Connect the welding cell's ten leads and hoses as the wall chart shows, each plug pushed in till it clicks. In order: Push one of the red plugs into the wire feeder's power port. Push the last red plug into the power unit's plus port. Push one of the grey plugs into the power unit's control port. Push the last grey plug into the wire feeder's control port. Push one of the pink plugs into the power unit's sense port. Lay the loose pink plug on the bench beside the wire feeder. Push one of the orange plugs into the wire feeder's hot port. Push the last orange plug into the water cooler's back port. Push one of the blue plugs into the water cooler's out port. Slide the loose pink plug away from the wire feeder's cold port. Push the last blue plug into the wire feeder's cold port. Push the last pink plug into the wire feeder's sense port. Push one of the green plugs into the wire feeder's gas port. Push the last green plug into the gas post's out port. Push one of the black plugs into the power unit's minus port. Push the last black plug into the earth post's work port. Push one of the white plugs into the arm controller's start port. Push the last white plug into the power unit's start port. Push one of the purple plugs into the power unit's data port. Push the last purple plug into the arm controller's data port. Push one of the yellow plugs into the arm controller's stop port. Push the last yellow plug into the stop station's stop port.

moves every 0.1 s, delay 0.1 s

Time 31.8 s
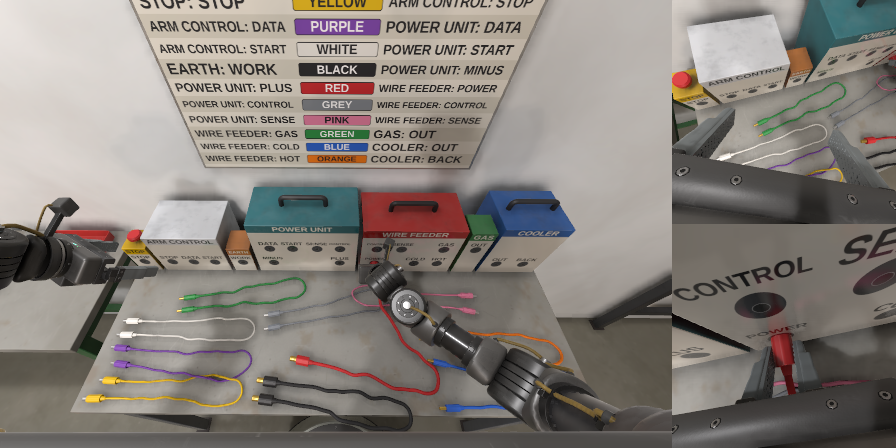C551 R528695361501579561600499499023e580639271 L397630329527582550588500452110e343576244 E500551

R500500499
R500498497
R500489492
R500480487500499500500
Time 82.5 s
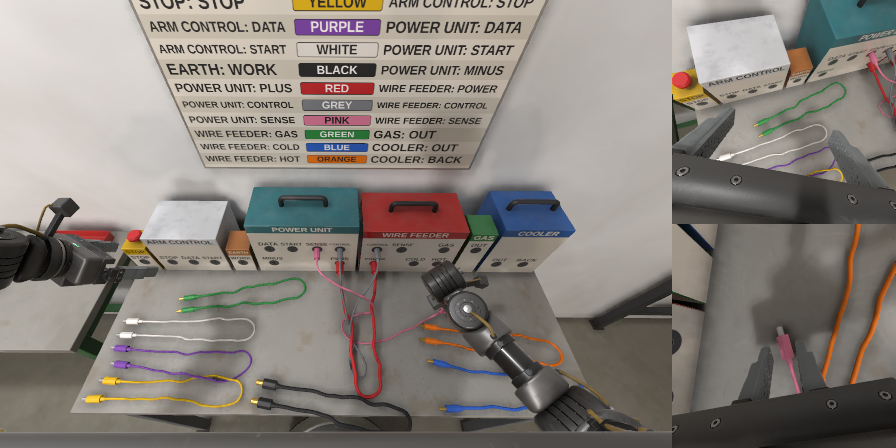C551 R579698333536592515539500408027e596640256 L396630328527582550588500452110e343576243 E500551

R500514500
R499511500
R500507500
R500504499
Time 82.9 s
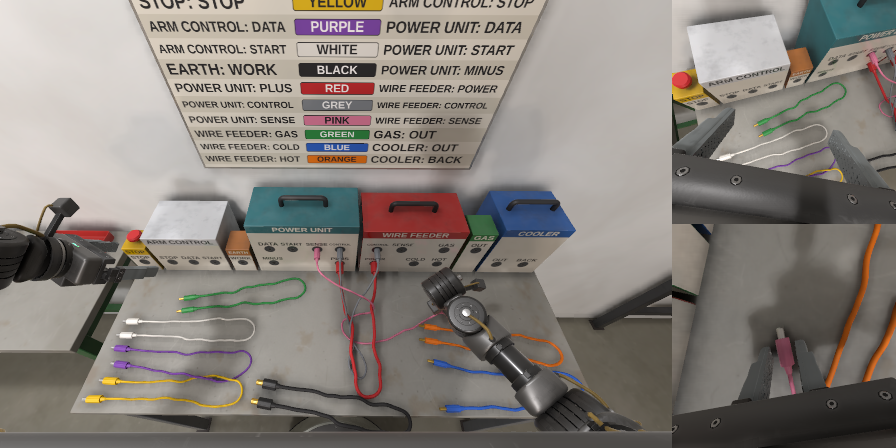C551 R579703333536592517542500409027e595640256 L397630328527582550588500452110e343576243 E500551

hold
hold
R500500500500500500473
hold
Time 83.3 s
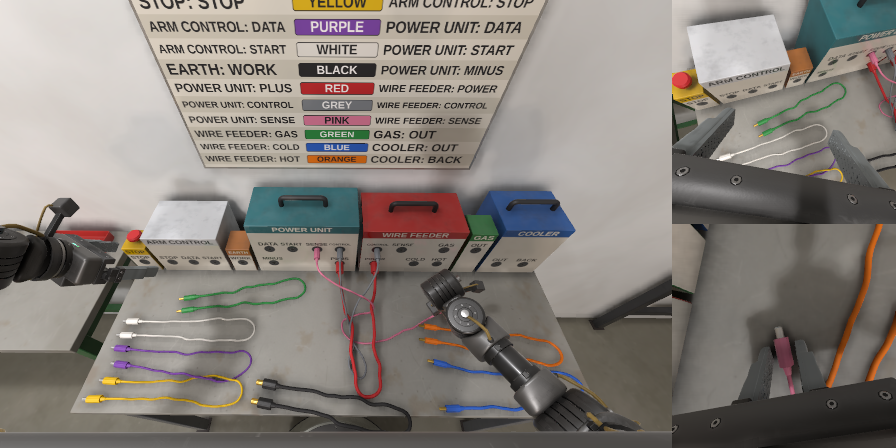C551 R579705333536592517542500409027e595640256 L396630328527582550588500452110e343576243 E500551

hold
hold
R500499500
R497495501
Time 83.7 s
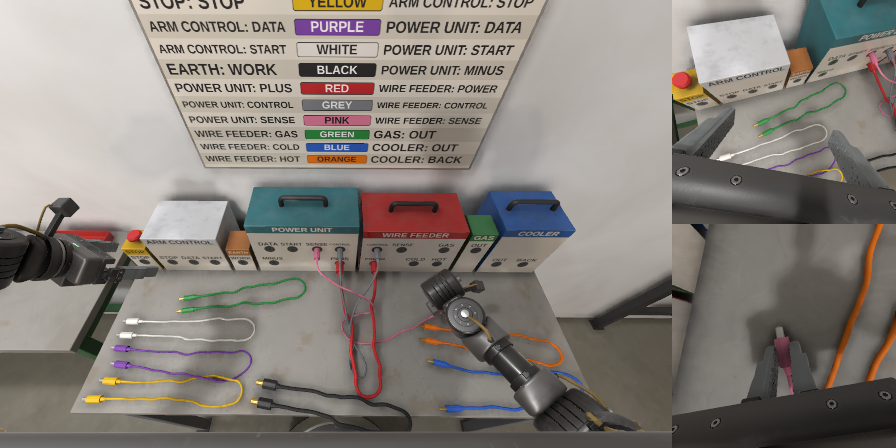C551 R579705333536592517542500409015e595640256 L396630328527582550588500452110e343576243 E500551

R494490502500498500500
R488487504500492500500
R483488506500486500500
R480491507500482500500
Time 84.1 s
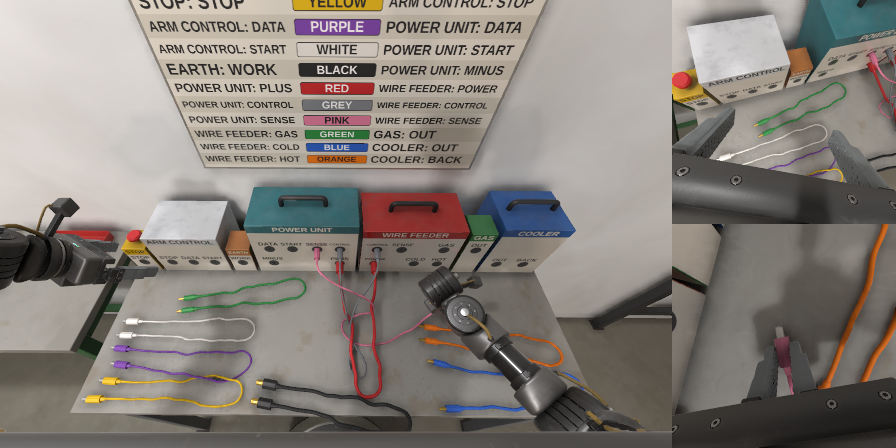C551 R575700334534592520552500414015e595640257 L397630328527582550588500452110e343576243 E500551

R480494508500481500500
R480496508500481500500
R480497507500481500500
R480498507500481501500
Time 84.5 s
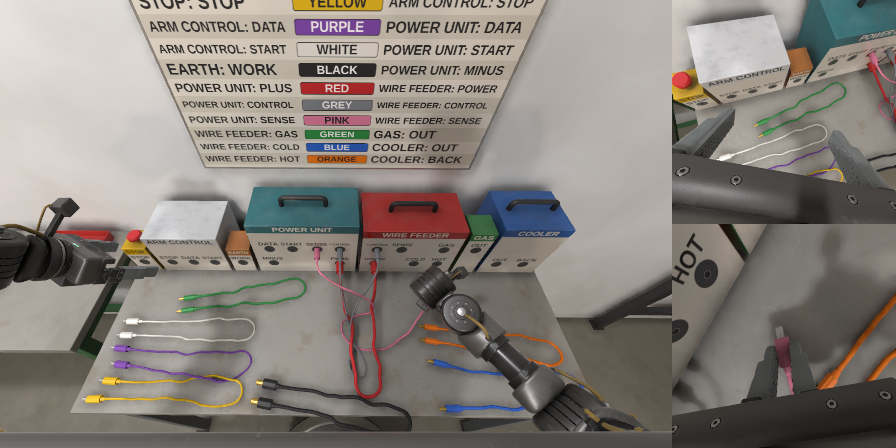C551 R567698337528592528571499429015e595640257 L397630328527582550588500452110e343576243 E500551

R480499506500482501500
R480500506500482500500
R480500506501481500500
R481501507500481500500
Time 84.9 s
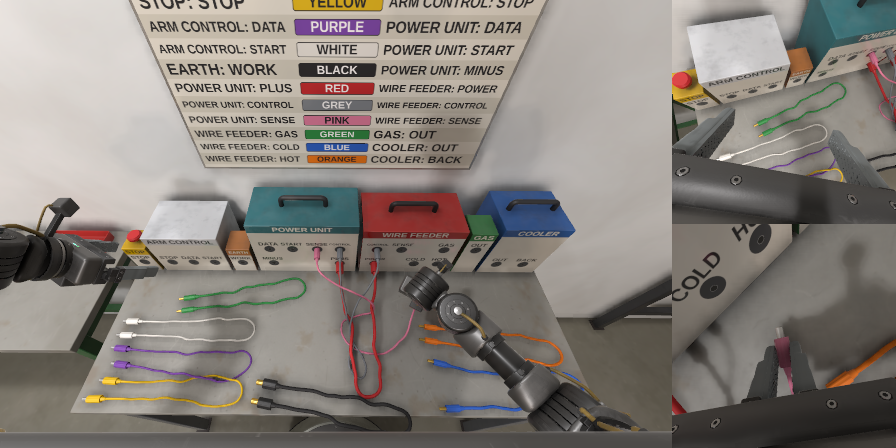C551 R559698340520592534587500450015e593640258 L397630328527582550588500452110e343576243 E500551

R480502506500481501500e496500504
R479504506500481501500e496499506
R479505505500481500500e496500507
R480508506500482500500
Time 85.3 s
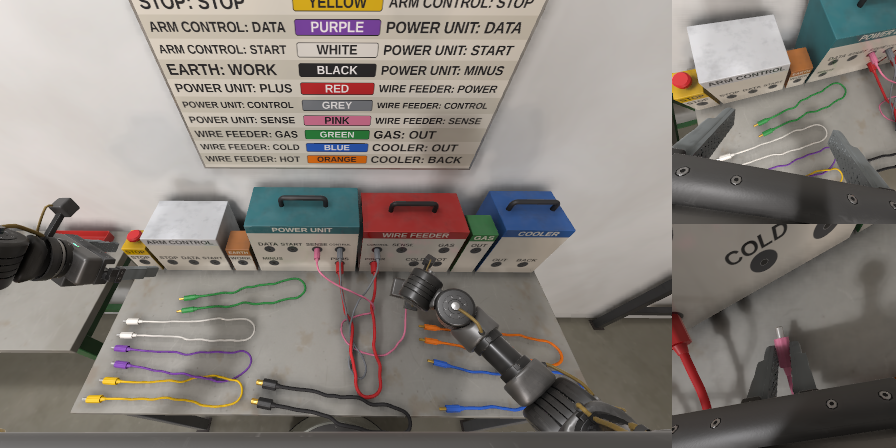C551 R551699342509592538597500476015e592640260 L397630328527582550588500452110e343576243 E500551

R482509506500484500500
R487511503500490501500
R492510502500496501515
R497506501
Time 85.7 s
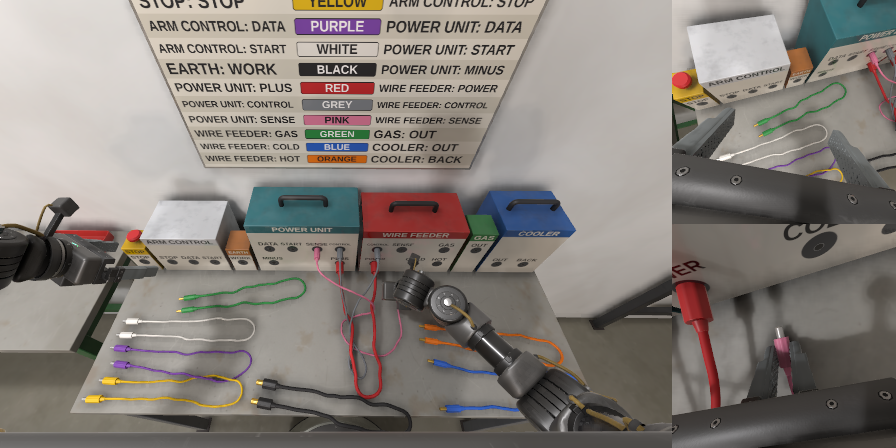C551 R544703344502592539600500494015e591639263 L397630328527582550588500452110e343576243 E500551

hold
hold
R501499499
R501493498
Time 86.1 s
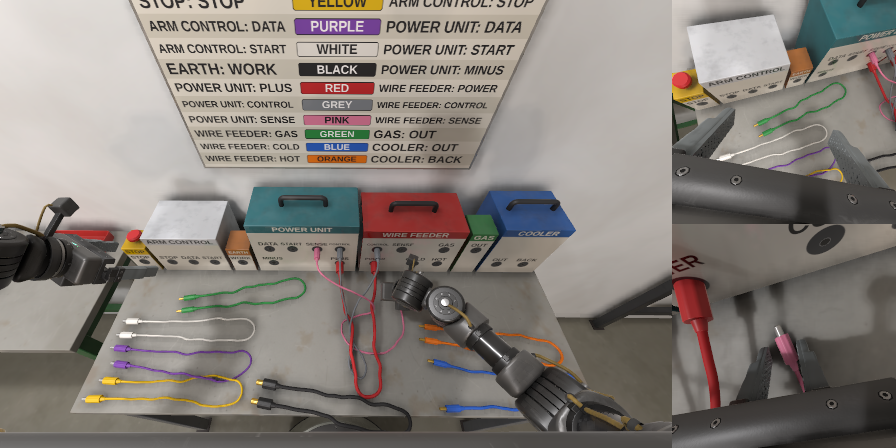C551 R543704344502592540600501494030e590639264 L397630328527582550588500452110e343576243 E500551

R500486498
R499479497
R500476497
R500476496
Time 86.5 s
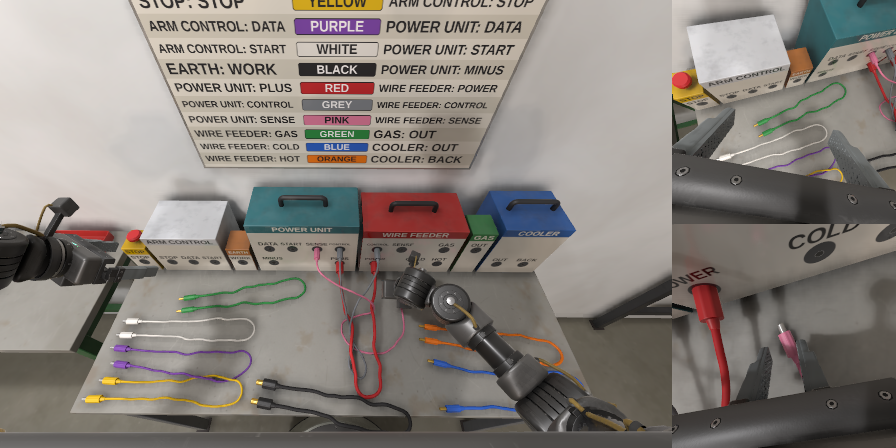C551 R543696343502592540600501494030e589641261 L396630328527582550588500452110e343576243 E500551

R500479497
R500487498
hold
hold
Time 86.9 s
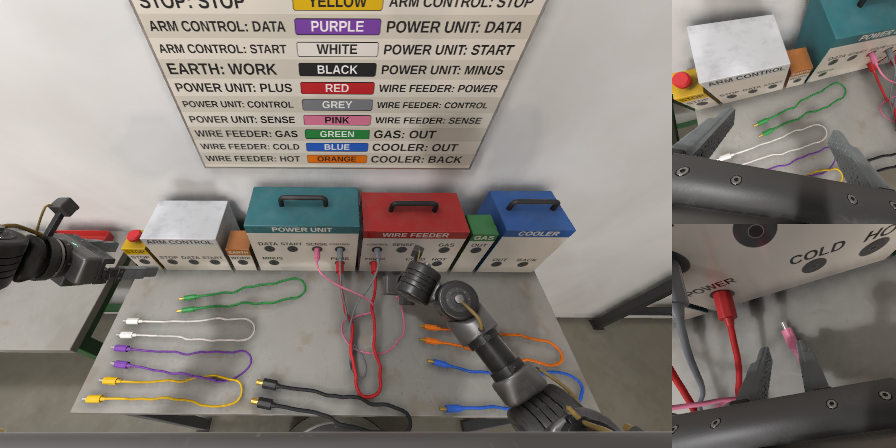C551 R543690342502592540600501495030e586642258 L397630328527582550588500452110e343576244 E500551

hold
hold
R502490496503497499496
R503481493506494499500
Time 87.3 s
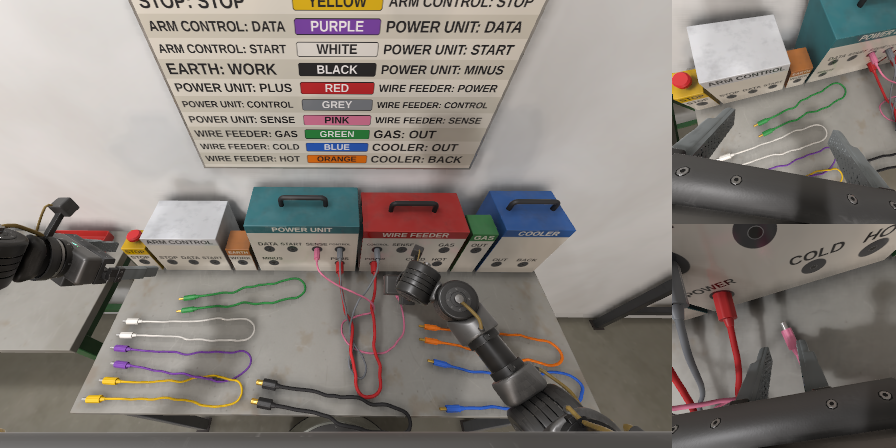C551 R544689342502591541600500496030e587642257 L397630328527582550588500452110e343576243 E500551

R504480492509490500500
R504486494511488501500
R505490495512486501500e558475504
R506491494512485502500
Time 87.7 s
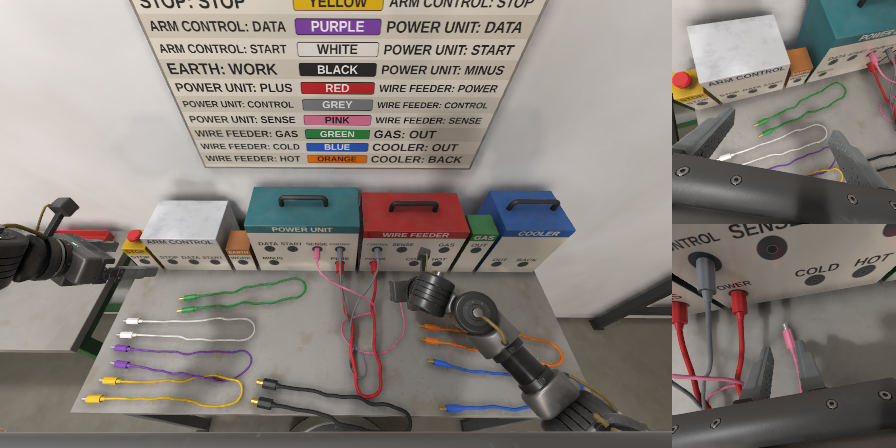C551 R545683340495585552600500509026e598639256 L397630329528582550588500452110e343576244 E500551

R507493493512485503500
R507494493511485503500
R508495492511484503500
R508495493510484504500e530481489
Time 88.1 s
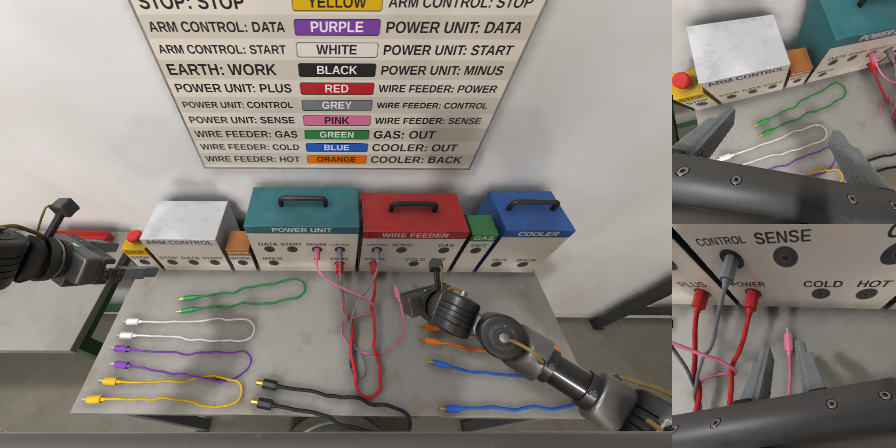C551 R548680336478574563594500533026e620628253 L397630328528582550588500452110e343576243 E500551

R508498492508483504500
R509499493507483504500
R509501491505482503500
R510501490504481502500
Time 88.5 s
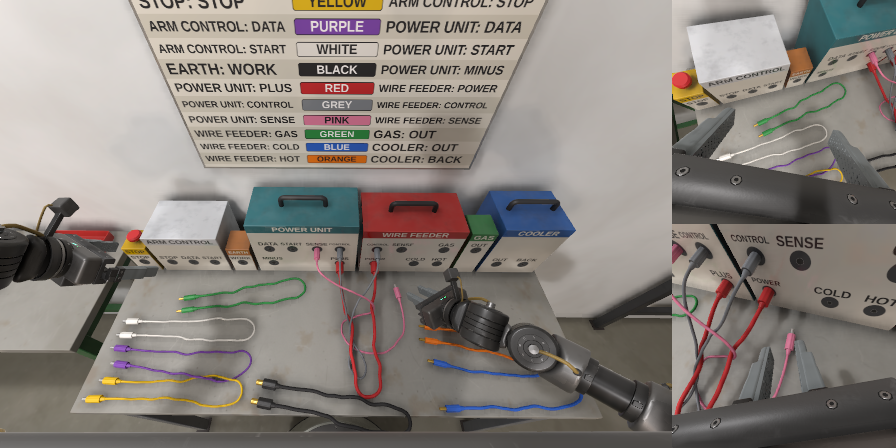C551 R551679333461567563585500552026e628622250 L396630328527582550588500452110e343576243 E500551

R510502489502481501500
R511504489500481500500
R511505490498482498500
R511506490496482497500
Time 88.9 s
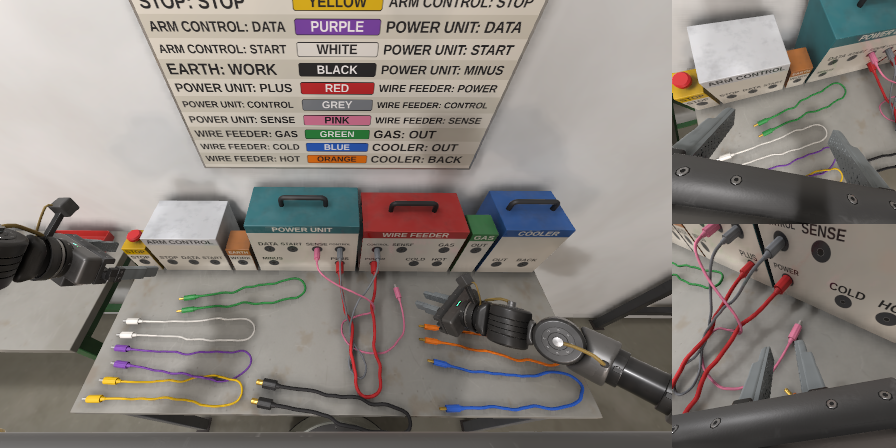C551 R556681328444566550566499575026e637612252 L396630329527582550588500452110e343576244 E500551

R511507490495482495500
R511508490495482493500
R512508490496483492500
R512509490496484491500
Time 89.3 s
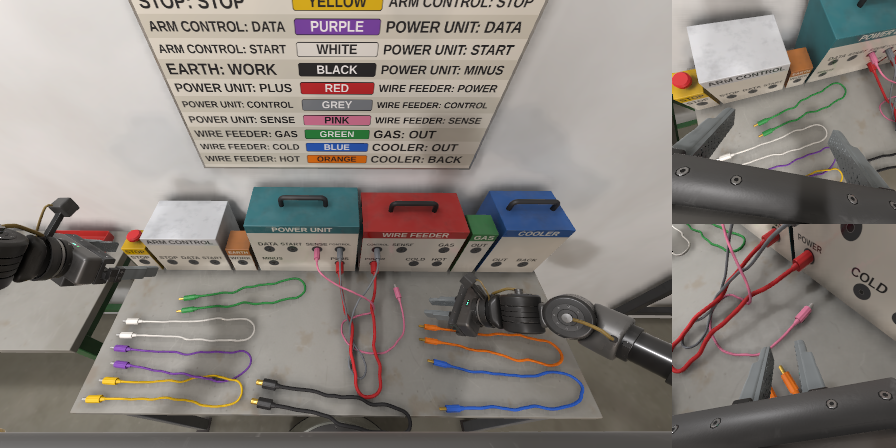C551 R560683325440573533547500588026e639607258 L396630328527582550588500452110e343576243 E500551

R512510491496485490500
R511511492496484490500
R510513493496485489500
R509513495497486489500
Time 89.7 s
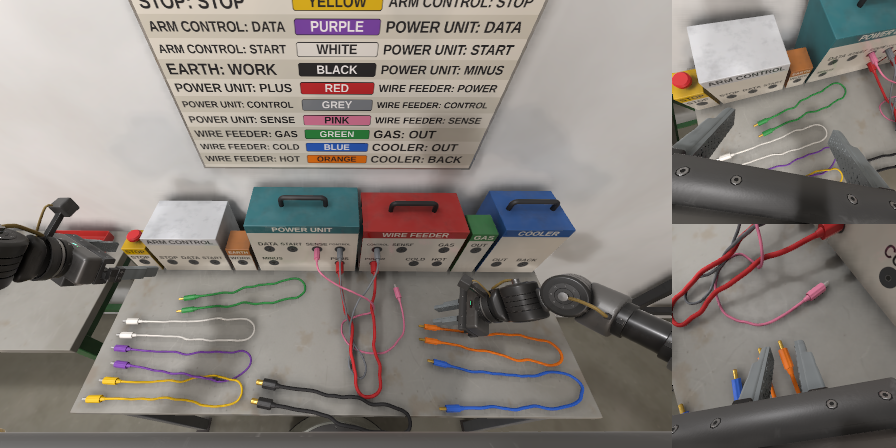C551 R565688321445582516526499597026e638605265 L396630328527582550588500452110e343576243 E500551

R505509496498491493500
hold
hold
hold
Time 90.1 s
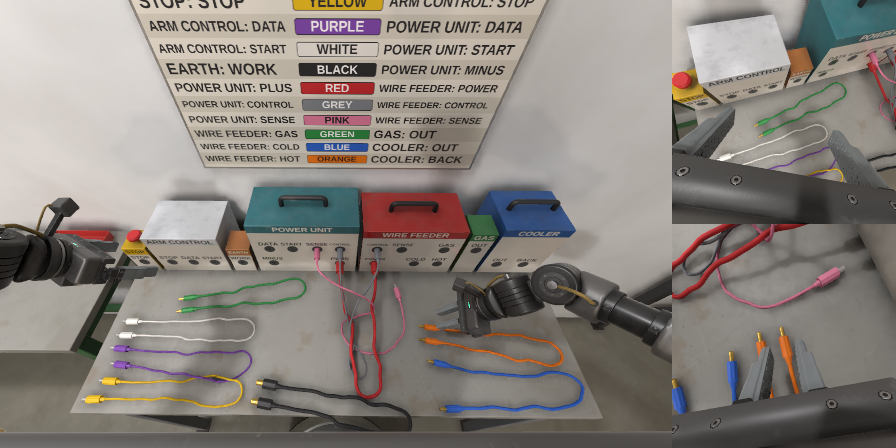C551 R567691320450586508516500599026e636605270 L397630328527582550588500452110e343576243 E500551

R496513500500498499500
R492526500500496499500
R493528500
R498521500500499500500
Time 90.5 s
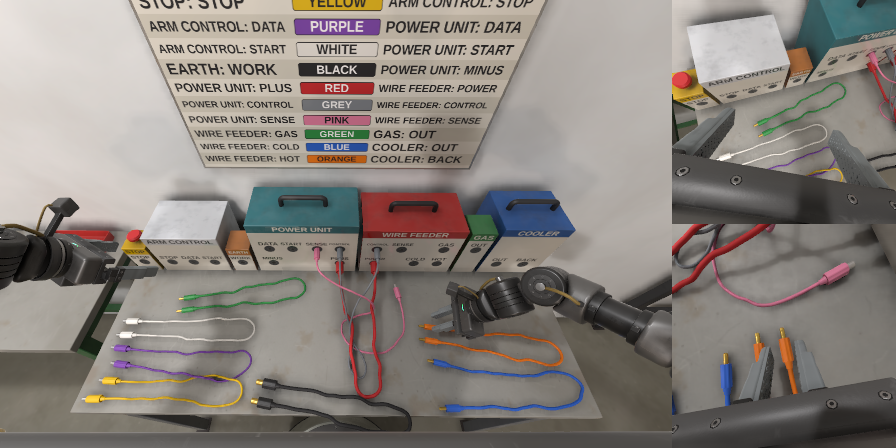C551 R565697320451587506513500599026e633608271 L396630328527582550588500452110e343576243 E500551

R500515500
R500511499
R500508499
R500505500
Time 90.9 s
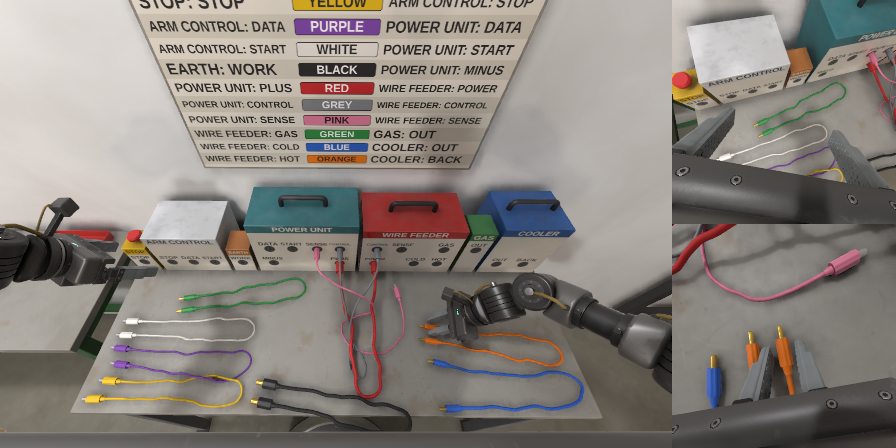C551 R565704320451587506512500599026e629612272 L396630329527582550588500452110e343576244 E500551

hold
hold
R500500500500500500474
hold
hold
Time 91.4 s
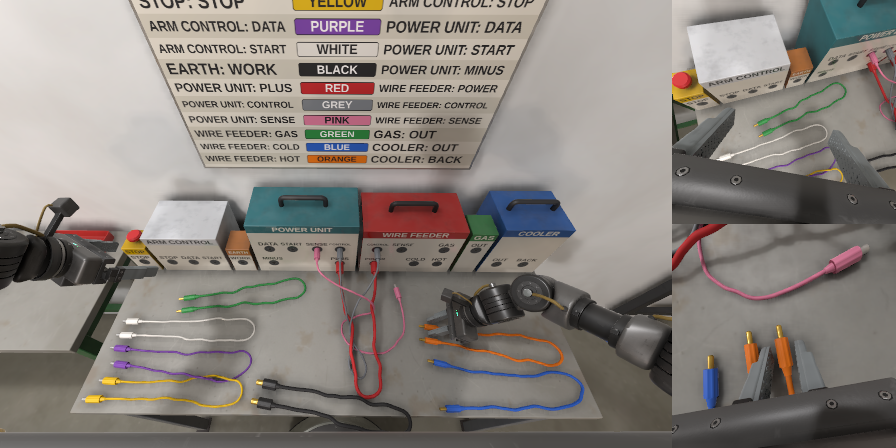C551 R565704320451587506512500599026e629612272 L397630328527582550588500452110e343576243 E500551

hold
hold
hold
R501498500
R501493501
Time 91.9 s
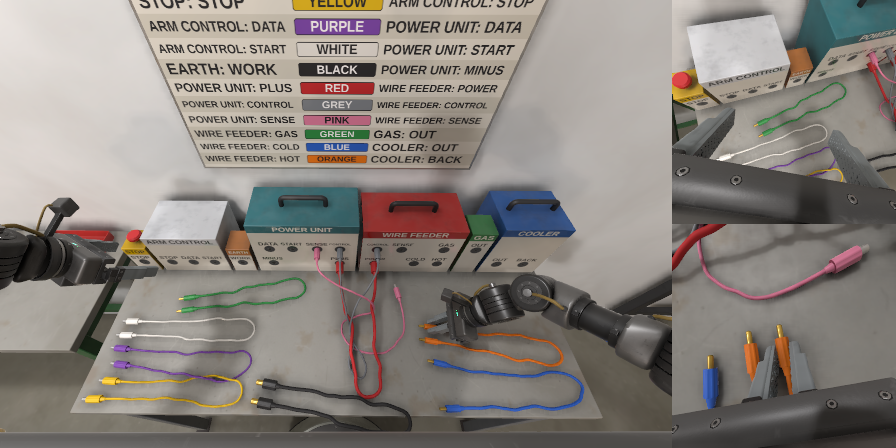C551 R565704320451587506512500599014e629612272 L397630328527582550588500452110e343576243 E500551

R501487502500501500500
R502483505500505500500
R503482507500511500500
R504484509500515500500
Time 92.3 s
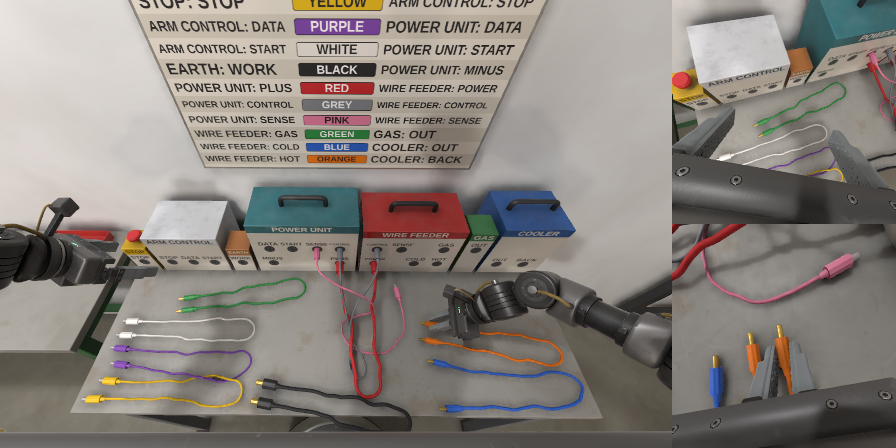C551 R565700321451587508515500599014e631610271 L396630328527582550588500452110e343576243 E500551

R505487511500518500500e509494492
R505488512500519500500
R505490512500520500500
R505491512500520500500
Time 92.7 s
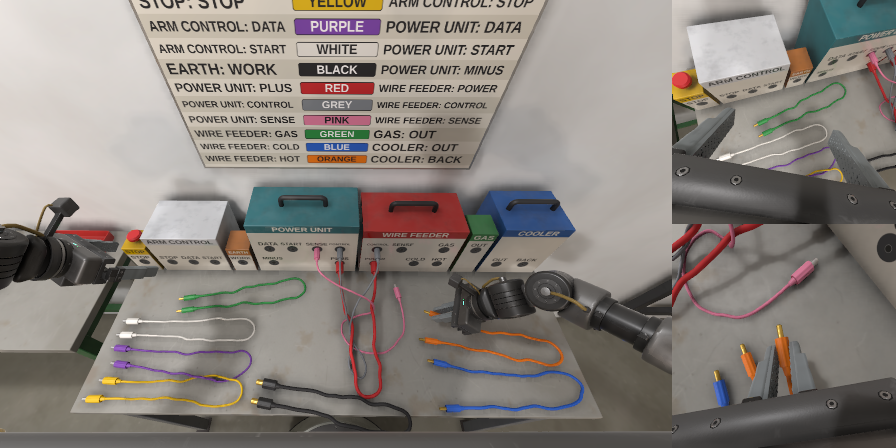C551 R567694325454587519539500592014e635608268 L396630328527582550588500452110e343576244 E500551

R505492513501520500500
R505492514501519500500
R506494513500519500500
R506495514500519500500
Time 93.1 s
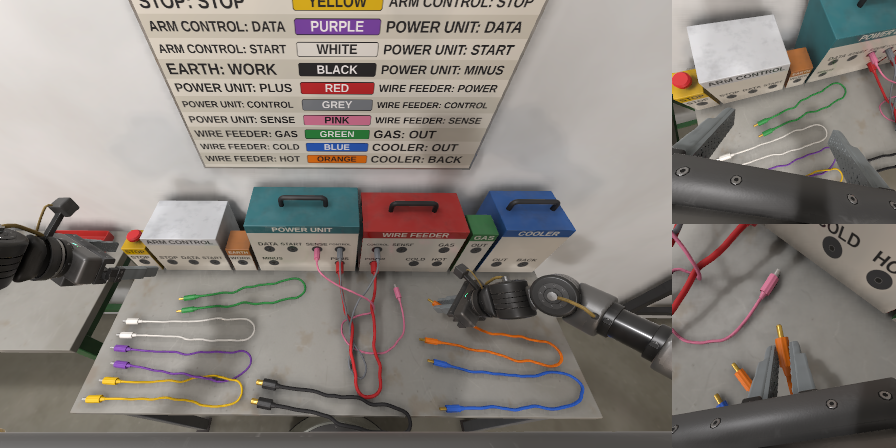C551 R569691330462587532563499578014e636608265 L397630328527582550588500452110e343576243 E500551

R506496514500520500500
R505497514500520500500
R505497514500519500500
R506499514500519500500
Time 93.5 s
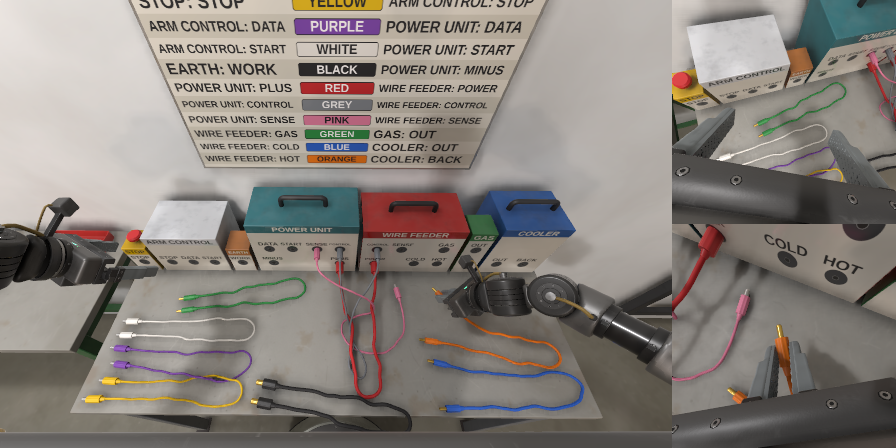C551 R571689336472587541582500557014e634610264 L396630328527582550588500452110e343576243 E500551

R506499515501520500500
R505501515500520500500
R505502514500519500500
R505504515500520500500
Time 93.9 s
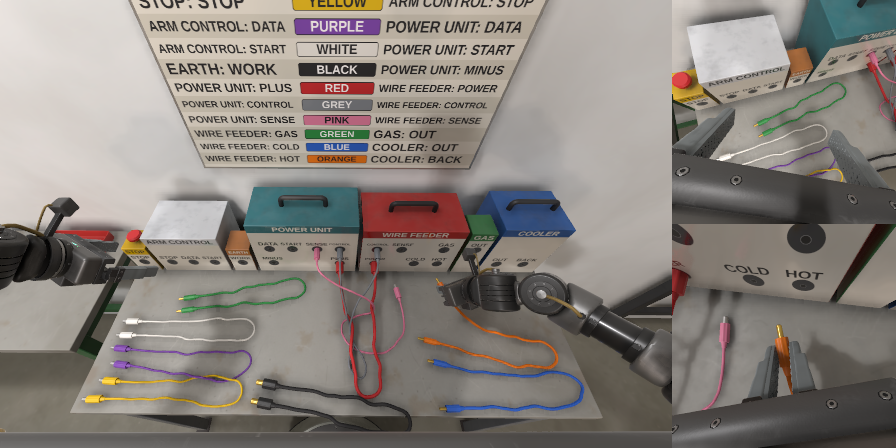C551 R574689342484587547595500532014e630614265 L396630328527582550588500452110e343576243 E500551

R504505515500519499500
R504506516500516499500
R503508515500512500500
R502509513500507500500e490504509
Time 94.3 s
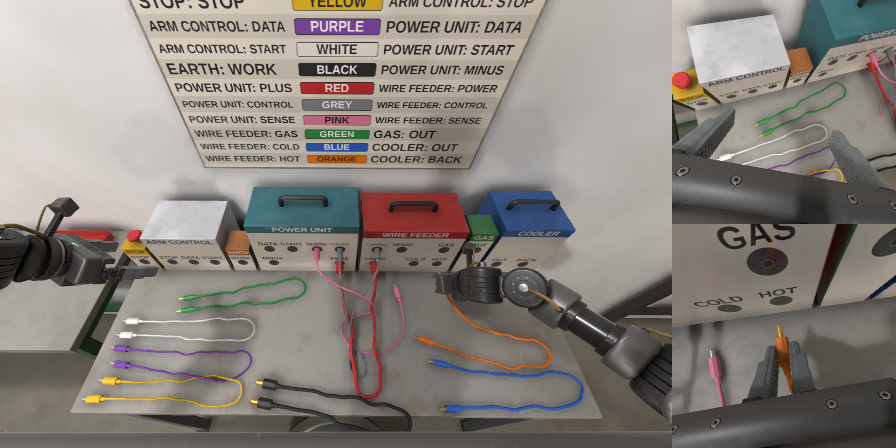C551 R576691349497587549600500506014e624619268 L396630328527582550588500452110e343576243 E500551

R501507511
R501503507
hold
R500500500
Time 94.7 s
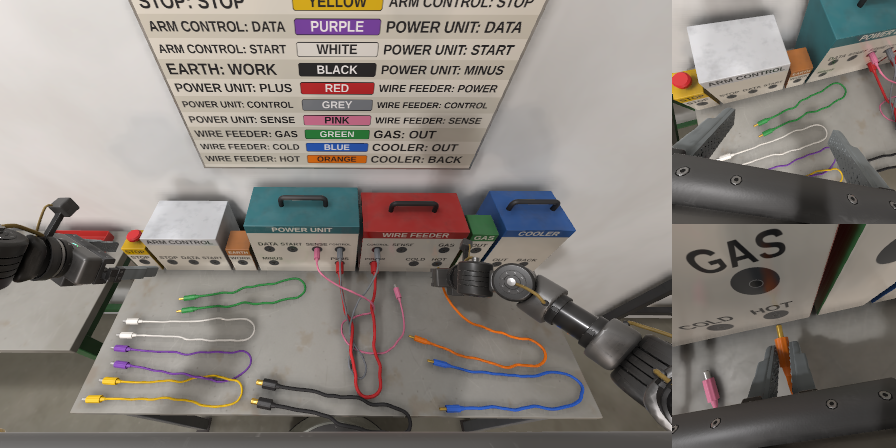C551 R576694353500587550600500500014e621620271 L396630328527582550588500452110e343576243 E500551

hold
hold
R499500502501501500500
R499501505
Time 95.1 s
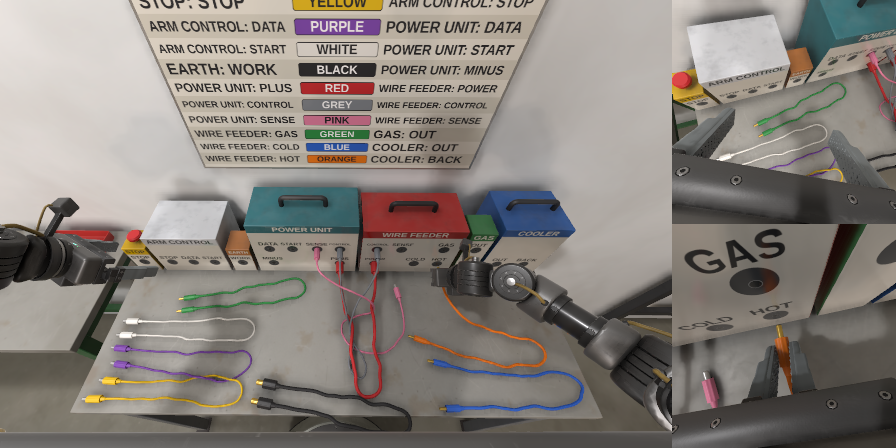C551 R576694354500587550600500500014e621620271 L397630328527582550588500452110e343576243 E500551

R499501507
R499500508
R500500508
R500499507
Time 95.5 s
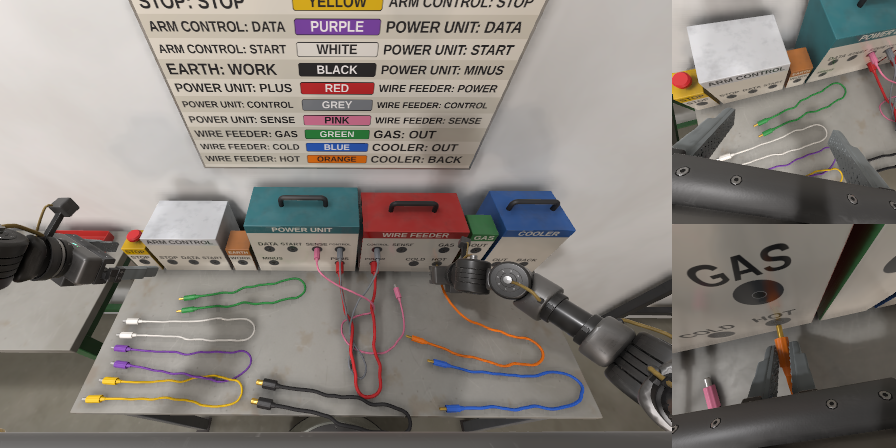C551 R576694356501586550600500499014e619620272 L397630328527582550588500452110e343576243 E500551

R500499505
hold
hold
hold
